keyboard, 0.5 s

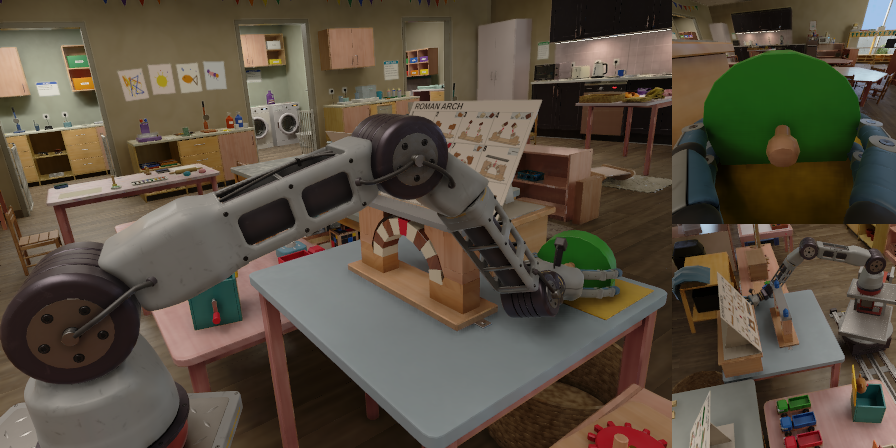R 475 438 863, 67 21 71, 72 0 -69, 126, tips 18 -80 142, 18 79 143, -18 80 143, -18 -82 142. Base. Camera 472, -3 31 95, 100 9 0

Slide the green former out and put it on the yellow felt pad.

-
